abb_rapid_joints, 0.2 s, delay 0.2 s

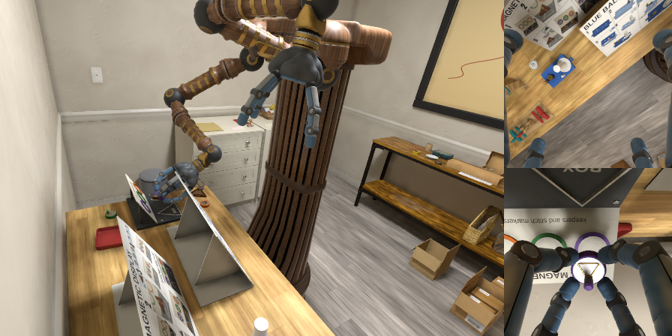R joints 32 62 -131 114 -12 -87 69, 626 -32 121, 85 2 -53, 37 69 62, 41, tips 0 -30 179, 31 -1 178, 1 31 178, -30 0 178. L joints -25 108 73 125 -102 -96 -12, 491 506 581, 21 -1 -98, 0 -100 1, 195, tips 0 110 179, 110 0 179, 0 -110 179, -110 0 179. Torso joints 513. Base. Camera 930 1010 772, -54 -73 -43, -83 55 10
T_ROB_R: MoveAbsJ [31.7,62.4,-130.6,113.9,-11.6,-87.1,68.7], vmax, fine, tool0;
T_ROB_R: g_MoveTo 41.4;
T_ROB_R: Set_thumb [0.0,-30.1,178.7];
T_ROB_R: Set_index [31.3,-0.7,178.4];
T_ROB_R: Set_middle [0.7,30.9,178.3];
T_ROB_R: Set_ring [-29.9,0.1,178.4];
T_ROB_L: MoveAbsJ [-24.9,108.1,73.1,124.5,-102.3,-96.1,-12.2], vmax, fine, tool0;
T_ROB_L: g_MoveTo 195.4;
T_ROB_L: Set_thumb [0.0,109.8,178.8];
T_ROB_L: Set_index [109.9,0.0,178.8];
T_ROB_L: Set_middle [0.0,-109.8,178.8];
T_ROB_L: Set_ring [-109.8,0.0,178.8];
Set_torso [513.2];
Set_base [0.0,0.0,0.0];

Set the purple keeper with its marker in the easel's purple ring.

T_ROB_R: MoveAbsJ [27.4,60.4,-127.5,106.4,-11.2,-87.6,67.8], vmax, fine, tool0;
T_ROB_R: g_MoveTo 26.5;
T_ROB_R: Set_thumb [0.0,-19.8,174.4];
T_ROB_R: Set_index [17.4,0.3,172.4];
T_ROB_R: Set_middle [0.2,16.6,172.2];
T_ROB_R: Set_ring [-16.8,0.0,172.4];
T_ROB_L: MoveAbsJ [-24.8,108.2,73.1,124.6,-102.3,-96.2,-12.4], vmax, fine, tool0;
Set_base [0.0,-0.1,0.0];
